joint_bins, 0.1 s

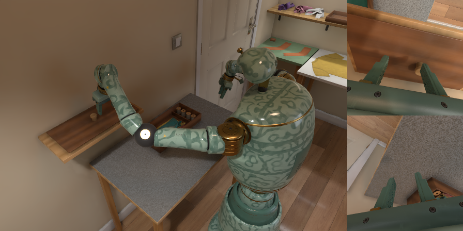R joints 44 63 -34 113 105 -103 23, 476 -329 135, 19 18 -96, -71 70 -1, 39. L joints 100 45 -48 65 122 -143 67, 616 418 394, 29 0 -96, 1 100 0, 64. Torso joints 278. Base. Camera -252 897 1106, 53 -56 -63, -74 -67 -3

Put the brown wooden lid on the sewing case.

128 128 128 128 128 128 128 91 130 124 132 114 117 132 113 149 128 128 128 128
